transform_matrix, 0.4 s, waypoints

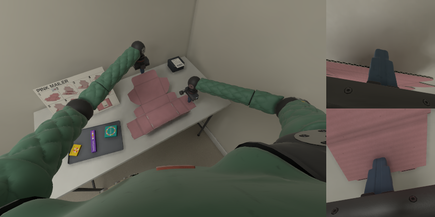R 675 -363 15, 0 -1 -100, 96 27 0, 0. L 898 -41 170, 1 -1 -100, 28 -96 1, 0. Base. Camera 130 -19 880, 51 -12 -85, -23 -97 0
right matrix: -0.274 0.962 0.000 0.675 0.962 0.274 -0.009 -0.363 -0.009 -0.002 -1.000 0.015; gripper: 0.000
left matrix: 0.961 0.278 0.013 0.898 0.278 -0.961 -0.006 -0.041 0.011 0.009 -1.000 0.170; gripper: 0.000
base: 0.000 0.000 0.000

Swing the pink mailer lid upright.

right matrix: -0.263 0.965 -0.001 0.674 0.965 0.263 0.000 -0.363 0.000 -0.001 -1.000 0.007
left matrix: 0.966 0.259 0.006 0.826 0.259 -0.966 -0.007 -0.064 0.004 0.008 -1.000 0.234
base: 0.000 0.001 0.000
